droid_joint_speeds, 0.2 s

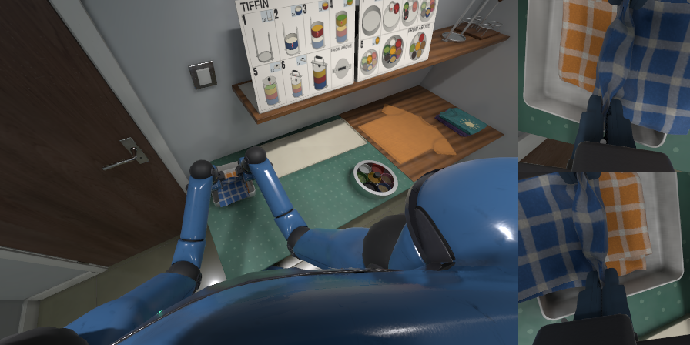R joints -13 13 100 8 -92 -80, 560 -75 104, 30 21 -93, 95 4 32, 5. L joints -21 14 98 1 -92 -68, 555 33 103, 32 -14 -94, -95 -4 -32, 7. Torso joints 687. Base. Camera 99 -20 821, 53 -16 -83, -28 -96 0

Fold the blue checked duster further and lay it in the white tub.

[0.09, 0.60, -1.03, 0.11, -0.03, -0.06, 0.93, 0.19, 0.57, -1.01, 0.24, 0.01, -0.13, 0.92, 0.000, 0.000, 0.000, 0.00]
